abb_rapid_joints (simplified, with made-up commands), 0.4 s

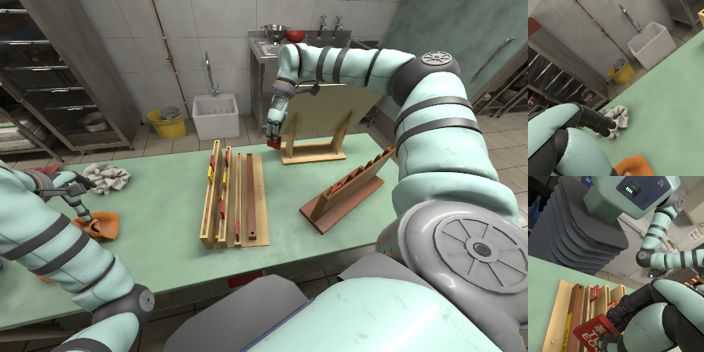R joints 94 73 -90 79 -71 107 42, 468 -288 268, 0 2 -100, -55 83 2, 3, tips 13 31 104, 20 47 106, 6 47 106. L joints 43 -10 15 122 55 -160 59, 484 199 238, 0 0 -100, -100 0 0, 81, tips 13 10 103, 18 -89 104, 3 -90 105. Torso joints 281. Base. Head -29 46. Camera 109 -40 604, 55 -33 -77, -48 -88 4
T_ROB_R: MoveAbsJ [93.7,73.0,-90.4,79.3,-71.5,107.3,42.3], v10, fine, tool0;
T_ROB_R: g_MoveTo 3.3;
T_ROB_R: Set_thumb [12.5,30.8,104.4];
T_ROB_R: Set_index [20.2,46.8,105.5];
T_ROB_R: Set_middle [5.6,46.5,105.8];
T_ROB_L: MoveAbsJ [42.8,-9.6,15.1,121.9,55.1,-159.6,59.2], v10, fine, tool0;
T_ROB_L: g_MoveTo 80.6;
T_ROB_L: Set_thumb [12.7,10.3,103.3];
T_ROB_L: Set_index [17.8,-89.0,104.3];
T_ROB_L: Set_middle [3.4,-89.5,105.2];
Set_torso [280.9];
Set_base [0.0,0.0,0.0];
Set_head [-28.6,45.8];

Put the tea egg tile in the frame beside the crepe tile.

T_ROB_R: MoveAbsJ [96.6,83.7,-98.5,90.9,-86.8,124.8,7.8], v300, fine, tool0;
T_ROB_R: g_MoveTo 0.0;
T_ROB_R: Set_thumb [14.3,43.7,99.6];
T_ROB_R: Set_index [18.9,41.6,103.8];
T_ROB_R: Set_middle [5.1,40.1,102.7];
T_ROB_L: MoveAbsJ [42.7,-9.5,15.0,121.9,55.1,-159.6,59.2], v10, fine, tool0;
Set_base [0.1,0.2,0.0];
